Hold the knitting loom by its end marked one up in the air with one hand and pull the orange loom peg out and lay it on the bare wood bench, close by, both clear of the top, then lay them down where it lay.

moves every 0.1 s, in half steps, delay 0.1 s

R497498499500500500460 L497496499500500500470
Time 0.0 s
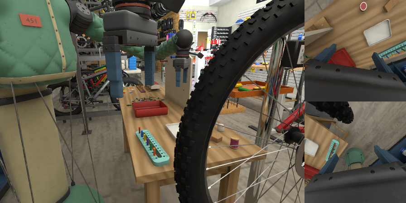C516 R491517330500600500456500410110e388475257 L537539459500600500456500410110e493503576

R499504507500496500460 L489502492499504498500
R501512520501492502460 L475512481496510497500
R506524537500486504460 L457524465496518495500
R511534550501480506460 L443534454495524494500
R514542562501476506471 L433540443492528493500
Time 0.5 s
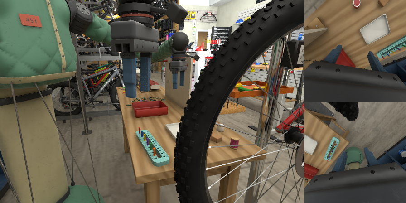C516 R492521335498600500463499407042e392477259 L531543454502600498448499415080e492505575

R516546566502474508500 L430542440492530493500
R516546566502474508500 L430542440492530493500
R514548566502474508500e565524540 L427542440492530493500
R512546567501474506500 L428542441492530493500
R514544566501474506500 L430542440490530494500
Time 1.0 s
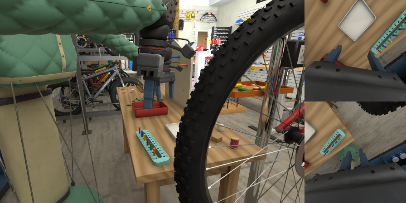C516 R497534353490599500486498401024e407484267 L513555438507599489426498432080e491515569

R515546568502472508500 L427542440490530494500
R517546567502472508500 L427542440492530493500
R514544562503476505500 L430540442492530493500
R511540557503478505500 L433540443492528493500
R509528542500482504500 L448530456493522494500
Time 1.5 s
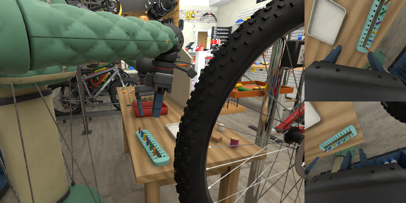C516 R502547370483599498510500401024e422491279 L495567423509597480411499455080e489527560

R505518529499488503500 L463518469496516495500
R501510517501492502500 L477510484496508497500
R500504509 L487504491497504499500
L494500496
hold
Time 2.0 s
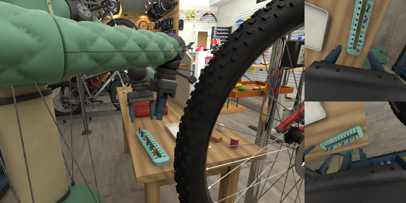C516 R503551376481598496519500402024e429494285 L488571417509596475406500465080e488533555

hold
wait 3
R496496500 L496496500
R495494498 L495494498
R495494498
hold
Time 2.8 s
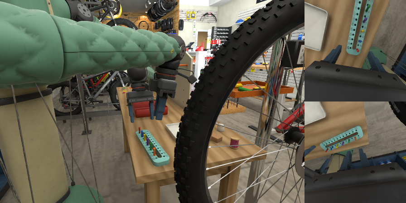C516 R503551376481598496519500402024e428494285 L488571417509596475407500465080e488533555

hold
L498520501
L500544500502500499500
L499562498
L499566498e489514496
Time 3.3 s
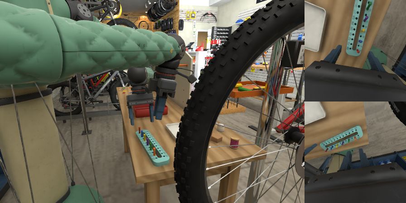C516 R503551376481598497519500402024e428493285 L488576417509597476407500465080e486534555

L498558501
L498540501500500500500
L497518499
L497504499
hold
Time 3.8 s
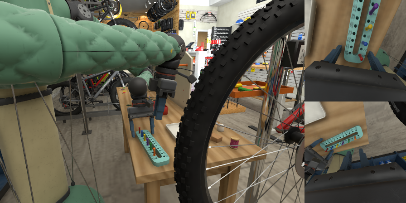C516 R503551376481598497519500402024e428493285 L488589417509597476406500465080e484537556

L497498499500500500460
L497498499500500500460
L497498499500500500460
L497496499500500500460
L497496499500500500460
L497496499502500499490
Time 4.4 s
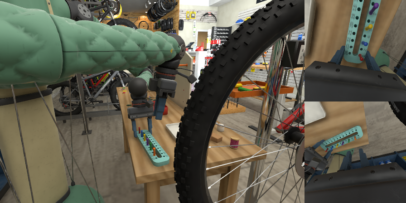C516 R503551376481598497519500402024e428493285 L488589417509597476406500465059e483537556

L498498501500500500490
L498498501500500500490
hold
hold
hold
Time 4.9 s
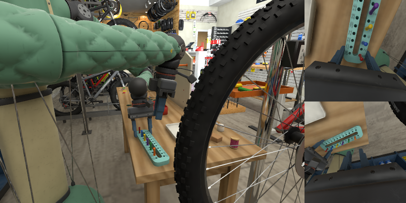C516 R503551376481598497519500402024e428493285 L488589417509597476406500465059e483537556

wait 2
L497474499
L500448500
L507424501
L513416505
L513430505
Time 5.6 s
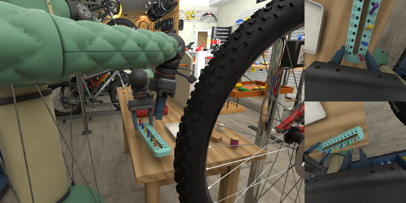C516 R503551376481598497519500402024e428493285 L490578417509597477407500464059e486535555

L510452502
L503472501
L500486500
hold
hold
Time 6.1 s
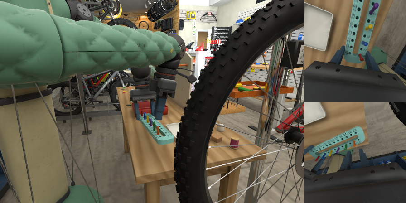C516 R503551376481598497519500402024e428493285 L492569418509597477406500465059e489531556

L497496499
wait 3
R500514500e505504506
R500530500502500499500
R500538500
R497536499
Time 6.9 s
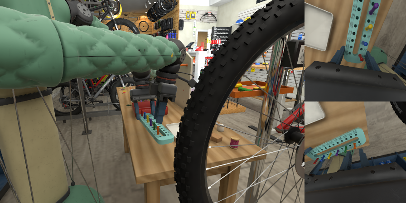C516 R503555376481598497518501402024e428494285 L492569418509597477406500465059e489531556

R497534499
R497526499
R497514499
hold
R497498499
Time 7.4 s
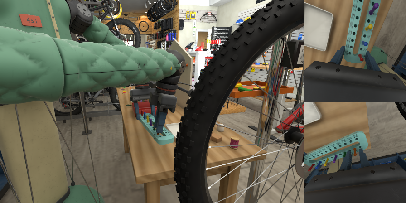C516 R504562376481598497519501402024e427498286 L492569418509597477406500465059e489531556

R497498499500500500476
hold
hold
hold
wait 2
R496490502497516499500
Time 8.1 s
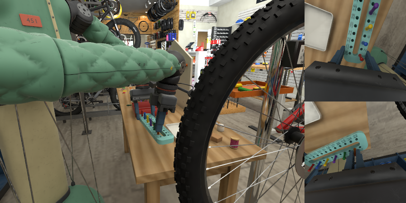C516 R504562376481598497519501402007e427498286 L492569418509597477406500465059e489531556

R496484502496536497500
R496486502498566496500e488516497
R496490502501594497500e477526493 L497498499502500499500
R498492501502608499500
R498494501502608499500
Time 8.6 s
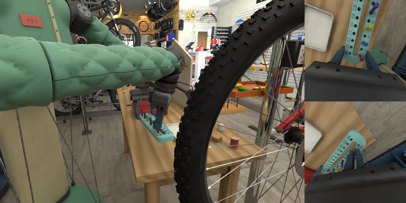C516 R503560376483598505463499407007e424501285 L492568418510596475406500465059e489530556

R498496501501606497500
R498494501501608497500e463534493 L498500501
R499494503503610496500
R498494501503606496500
R498496501501592497500
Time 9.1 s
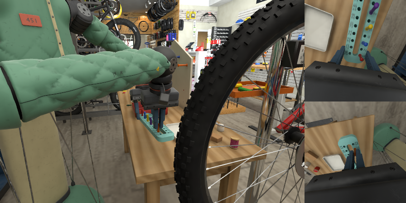C516 R504560377498599517402501480007e413511282 L492569418509596475406500465059e489530557

R500494500502566499500e487520502
R498494501502518499500
R497496499500468500500
R496496500498432501500
R495494498499416503500
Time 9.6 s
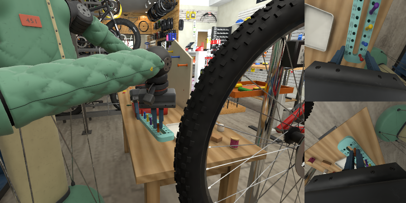C516 R504560377502598517400502500007e410514282 L492569418510596475407500464059e489531557

R496494500499410503500e538464506
R496494500499412503500
R497492499498410501500
R496492497498410501500
R496492497498410501500
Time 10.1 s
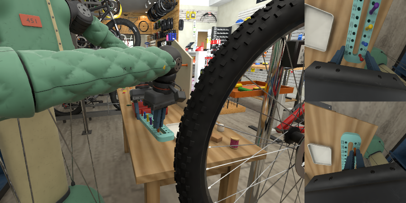C516 R504560377488599511432500426007e418506283 L492569418510596475407500464059e489530557

R496492497499410503500e540464514
R496492497499410503500
R498492496498418501500
R497492499498434501500
R497490499498454501500
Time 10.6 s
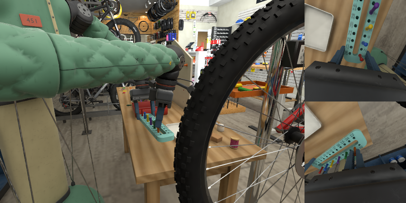C516 R503558377482598497509498400007e427497286 L492569418509597476407500464059e489531556

R496488497498478501500
R496486497
R497488499
hold
hold
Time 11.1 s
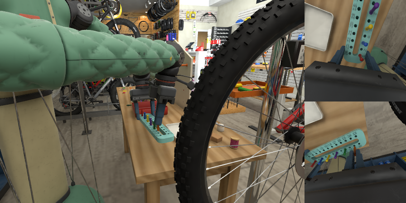C516 R503556376482598494519498402007e429495286 L492569418509597476406500465059e489531556

hold
R492488497503498492500
R487480491506496484500
R479484483509494476500
R472496482512494470500
R468502480513494467500
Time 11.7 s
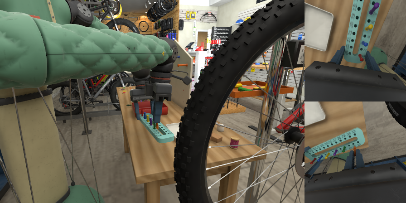C516 R501554375492600497521499402007e423494281 L492569418509597476406500465059e489531556

R467502478512492465500e420510452
R468504480512492465500e417510455
R469506482512492465500
R475514485512494465500
R483526488512494465500
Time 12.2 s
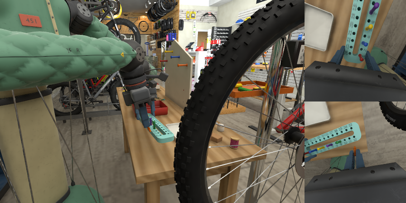C516 R494555370523597509528502404007e401497268 L492569418509597476406500465059e489531556

R489538492514492464500
R493544494514492464500
R494548496511492464500
R495546498511494464500
R495548498512494465500
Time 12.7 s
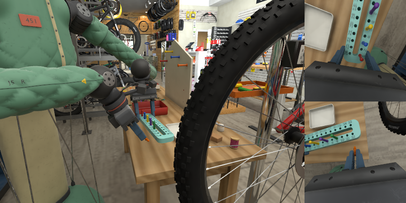C516 R491566367551583522535503406007e378507264 L492569418509597476406500465059e489531556

R493548499512494465500e432542506
R493546499512492465500
R492546497512492465500
R492544497512494470500
R495540498509496476500
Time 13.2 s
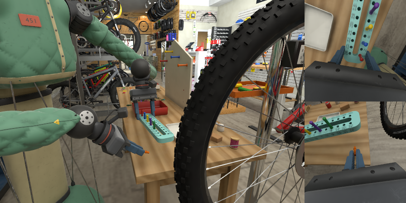C516 R490578367572561534542501409007e359519266 L492569418509597476406500465059e489531556

R496536500
R498528501502500495500
R499516503
hold
R498498501
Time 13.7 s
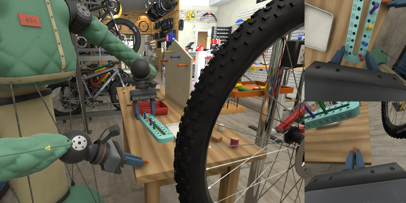C516 R489587367577551538544500410007e351527270 L492569418509597476406500465059e489531556

hold
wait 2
R501498502
R502498504
hold
hold
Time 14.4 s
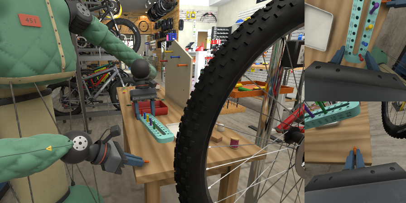C516 R490587367577551538544500410007e352528270 L492569418509597476406500465059e489531556

hold
R498498501500500500513
hold
hold
hold
R493486499
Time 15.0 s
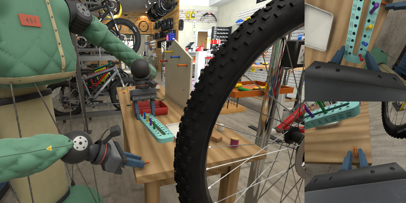C516 R490587367577551538544500410020e352528270 L492569418509597476406500465059e489531556

R484464494
R475442490
R467424487e487446468
R469424486
R475438490
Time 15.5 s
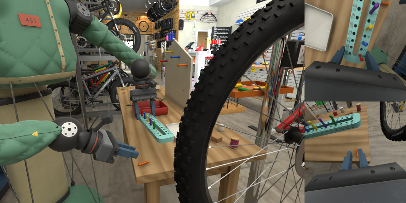C516 R484574364577551537544500410020e348521266 L492569418509597476406500465059e489530556

R485464496
R493482499
hold
hold
L494514501
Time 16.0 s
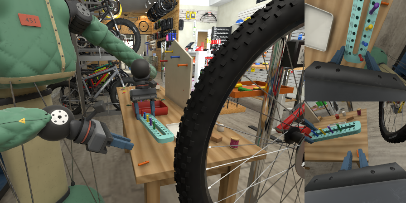C516 R482568363577551538544500410020e345515263 L492569418509597476406500465059e489530556

L490532498500500500500
L485550496501500502500
L482562495
L486562498
L491548500500500500500
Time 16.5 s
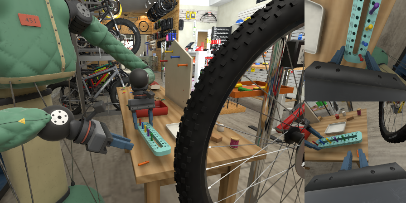C516 R482568363577551538544500410020e345515263 L489582417508597477406500465059e485536555

L494538501
L496524500
L499512503
hold
hold
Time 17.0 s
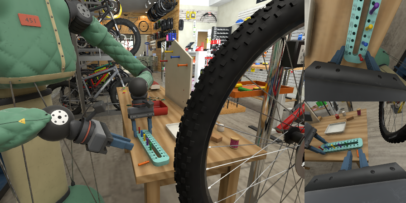C516 R482568363577551538544500410020e345515263 L488589417508597478406500465059e483538555

hold
hold
hold
L501496502
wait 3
L498498501500500500521
hold
hold
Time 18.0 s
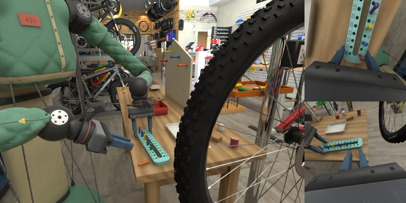C516 R482568363577551538544500410020e345515263 L488589417508597478406500465068e483538555

hold
hold
hold
L499486503
L497464504
L497438504
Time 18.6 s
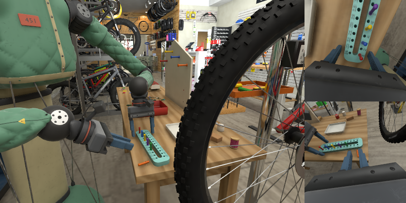C516 R482568363577551538544500410020e345515263 L488587417508597478406499465080e484537555

L498414505e531474494
L498402505e534470493
L498402505
L495416504
L497436504
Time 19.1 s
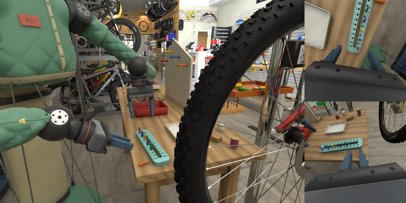C516 R482568363577551538544500410020e345515263 L488565418508597477407500464080e490531555

L499460503
L498482501
hold
hold
hold
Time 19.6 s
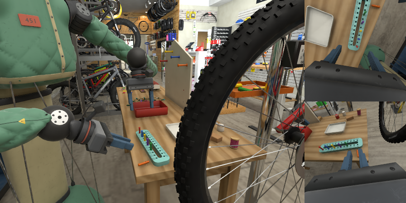C516 R482568363577551538544500410020e345515263 L488558418508597478406500465080e492529553

hold
hold
hold
hold
hold
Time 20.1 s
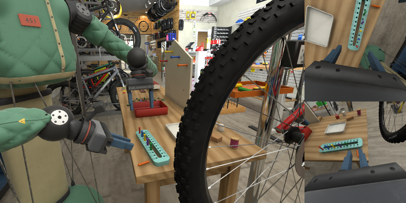C516 R482568363577551538544500410020e345515263 L488558418508597478406500465080e492529553

done
